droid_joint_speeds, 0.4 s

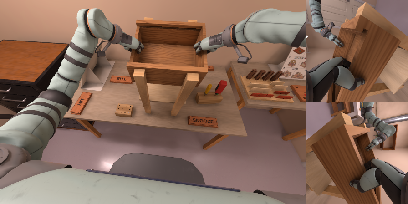R joints 96 68 -94 101 118 -31 -50, 549 -146 1264, 60 0 -80, 0 100 1, 7, tips 13 31 104, 17 50 106, 1 51 106. L joints 47 34 -14 98 -145 95 90, 556 141 1246, 60 0 -80, -1 100 0, 7, tips 15 -30 104, 19 -49 106, 3 -50 105. Torso joints 447. Base. Head 6 56. Camera 69 7 1567, 56 6 -83, 11 -99 0

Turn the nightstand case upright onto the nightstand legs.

[-0.22, -0.26, 0.22, -0.50, 0.19, -0.10, -0.38, 1.00, 0.000, 0.000, 0.000, 0.000, 0.000, 0.000, 0.000, 0.000, 0.000, 0.15, -0.12, -0.01, -0.47, 0.04, -0.23, -0.25, 1.00, 0.000, 0.000, 0.000, 0.000, 0.000, 0.000, 0.000, 0.000, 0.000, 0.002, 0.000, 0.000, 0.000, 0.00, 0.00]
